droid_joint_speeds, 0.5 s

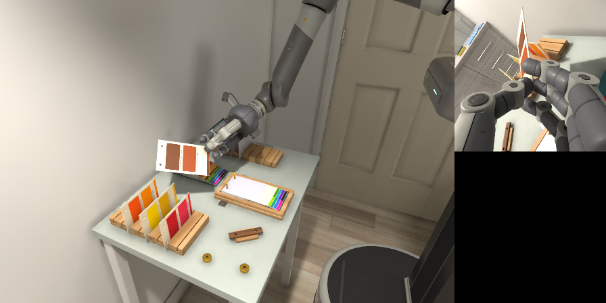R joints 23 69 24 101 86 52 -49, 693 205 156, 47 81 -36, 46 -57 -68, 0, tips 0 -7 174, 30 -2 173, 0 12 179, -30 -2 173. Torso joints 893. Base. Camera 369 869 599, 32 -79 -53, -93 -37 -1

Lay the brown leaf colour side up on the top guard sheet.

[0.30, 0.17, 0.02, 0.56, 0.37, 0.32, -0.17, 1.00, 0.000, 0.000, 0.000, 0.000, 0.000, 0.000, 0.000, 0.000, 0.000, 0.000, 0.000, 0.000, 0.000, 0.000, 0.000, 0.000]
